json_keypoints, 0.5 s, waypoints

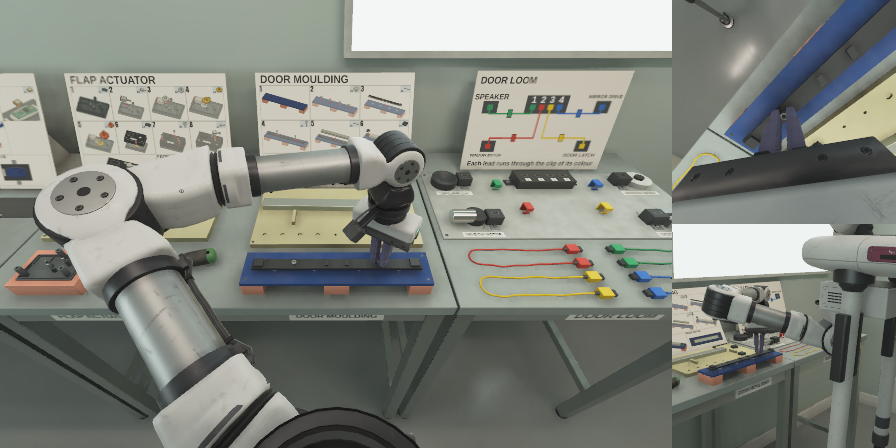R 627 -84 53, 0 1 -100, 53 85 0, 8. Base. Head 0 44. Camera 252 0 509, 72 0 -69, 0 -100 0
{"arm": {"points": [627.9, -84.7, 172.8, 619.9, -96.0, 52.8, 635.0, -72.0, 52.8]}, "base": [0.0, 0.0, 0.000], "head": [0.005, 0.768]}

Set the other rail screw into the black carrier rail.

{"arm": {"points": [629.2, -84.5, 171.8, 618.4, -82.9, 51.9, 638.6, -85.2, 51.8]}, "base": [-0.2, 0.1, 0.000]}
